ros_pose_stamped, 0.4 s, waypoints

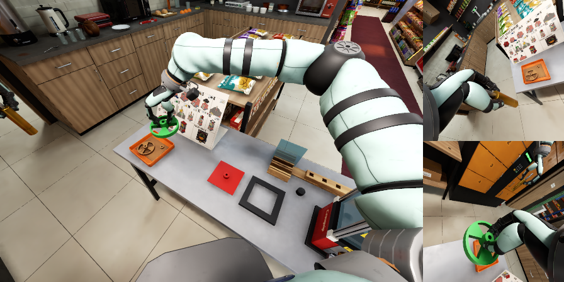R 480 52 356, 0 0 -100, 7 100 0, 14, tips 12 24 104, 17 52 106, 3 49 105. L 500 400 432, 0 0 -100, -97 26 0, 12, tips 12 -26 105, 18 -52 105, 3 -49 105. Base. Head -12 45. Camera 108 -15 670, 64 -15 -75, -21 -98 2
right_pose: {position: {x: 0.4797, y: 0.0515, z: 0.3557}, orientation: {x: -0.037, y: -0.999, z: -0.001, w: 0.002}}
right_gripper: {position: 0.0137}
right_thumb: {thumb_x: 0.0118, thumb_y: 0.0241, thumb_z: 0.1043}
right_index: {index_x: 0.0173, index_y: 0.0517, index_z: 0.1057}
right_middle: {middle_x: 0.0033, middle_y: 0.0490, middle_z: 0.1054}
left_pose: {position: {x: 0.5005, y: 0.3995, z: 0.4321}, orientation: {x: -0.608, y: 0.794, z: 0.001, w: 0.000}}
left_gripper: {position: 0.0122}
left_thumb: {thumb_x: 0.0121, thumb_y: -0.0257, thumb_z: 0.1045}
left_index: {index_x: 0.0180, index_y: -0.0518, index_z: 0.1053}
left_middle: {middle_x: 0.0026, middle_y: -0.0491, middle_z: 0.1048}
base: {forward: 0.0000, left: 0.0000, turn_left: 0.000}
head: {pan: -0.208, tilt: 0.787}

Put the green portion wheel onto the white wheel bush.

right_pose: {position: {x: 0.4812, y: 0.0534, z: 0.3553}, orientation: {x: -0.037, y: -0.999, z: -0.001, w: 0.002}}
right_gripper: {position: 0.0000}
right_thumb: {thumb_x: 0.0130, thumb_y: 0.0338, thumb_z: 0.1016}
right_index: {index_x: 0.0169, index_y: 0.0434, index_z: 0.1031}
right_middle: {middle_x: 0.0034, middle_y: 0.0473, middle_z: 0.1048}
left_pose: {position: {x: 0.5020, y: 0.4016, z: 0.4315}, orientation: {x: -0.608, y: 0.794, z: 0.001, w: 0.000}}
left_gripper: {position: 0.0000}
left_thumb: {thumb_x: 0.0141, thumb_y: -0.0407, thumb_z: 0.0995}
left_index: {index_x: 0.0169, index_y: -0.0394, index_z: 0.1006}
left_middle: {middle_x: 0.0031, middle_y: -0.0476, middle_z: 0.1039}
base: {forward: -0.0211, left: -0.0208, turn_left: -0.068}
head: {pan: -0.206, tilt: 0.787}
